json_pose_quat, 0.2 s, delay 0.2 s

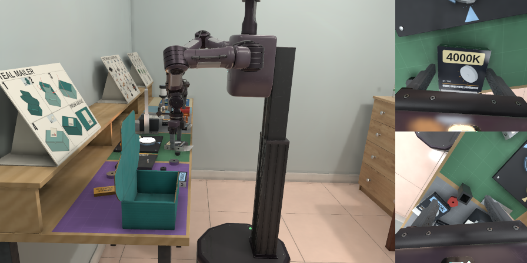R 394 -214 154, 0 1 -100, 72 69 0, 89. L 383 22 27, 0 0 -100, -24 -97 0, 98. Base. Camera 286 1475 504, -1 -96 -28, -100 0 3
{"right": {"position": [0.394, -0.214, 0.154], "rotation": [0.002, -0.393, -0.920, -0.002], "gripper": 0.089}, "left": {"position": [0.383, 0.022, 0.027], "rotation": [0.001, -0.993, 0.121, 0.002], "gripper": 0.098}, "base": [0.000, 0.000, 0.000]}

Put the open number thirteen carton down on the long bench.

{"left": {"position": [0.384, 0.025, 0.084], "rotation": [0.000, -0.993, 0.121, 0.001]}}
